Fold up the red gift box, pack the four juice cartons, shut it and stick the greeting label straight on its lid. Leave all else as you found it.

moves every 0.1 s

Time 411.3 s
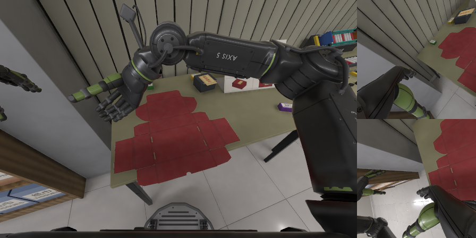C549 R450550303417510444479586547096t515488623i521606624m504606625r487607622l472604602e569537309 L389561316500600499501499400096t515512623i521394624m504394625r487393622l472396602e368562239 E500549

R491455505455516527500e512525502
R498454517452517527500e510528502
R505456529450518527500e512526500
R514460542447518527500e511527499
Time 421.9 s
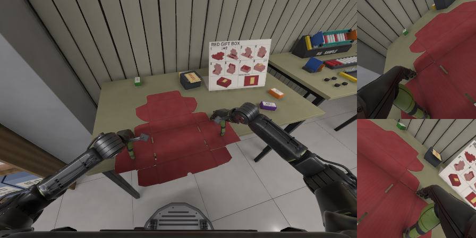C549 R553637353500600500473500596096t517491623i521606624m504606625r487607622l472604602e607600272 L445637323500600501528500404096t516511623i521394624m504394625r487393622l472396602e392608254 E500549

Rt498502501 Lt498497500
hold
Lt498496500
Rt498501500m500501500 Lt498495501
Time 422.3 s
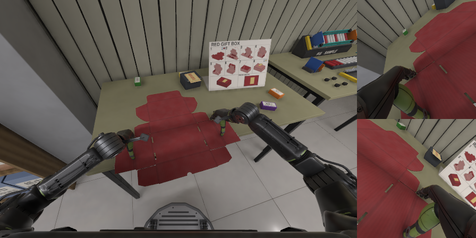C549 R553637353500600499473500596096t516492624i521606624m504606625r487607622l472604602e607600272 L445637323500600500528500404096t516510623i521394624m504394625r487393622l472396602e392608254 E500549

Rt498500499 Lt498497500
hold
hold
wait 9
Rt500500501
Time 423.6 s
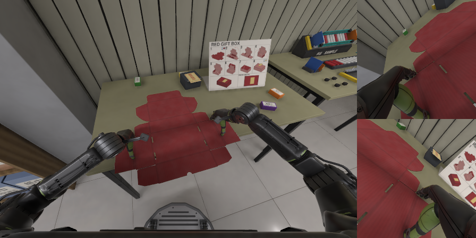C549 R553637353500600500473500596096t515492623i521606624m504606625r487607622l472604602e607600272 L445637323500600500528500404096t515510622i521394624m504394625r487393622l472396602e392608254 E500549

hold
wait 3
Lt499498501
hold
hold
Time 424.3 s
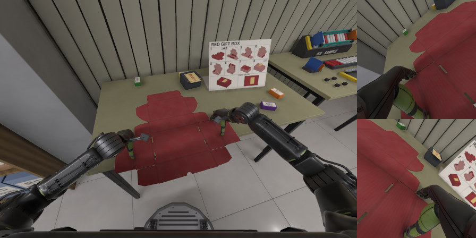C549 R553637353500600499473500596096t515492624i521606624m504606625r487607622l472604602e607600272 L445637323500600500528500404096t515510623i521394624m504394625r487393622l472396602e392608254 E500549

R500500499
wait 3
Rt500500499
hold
hold
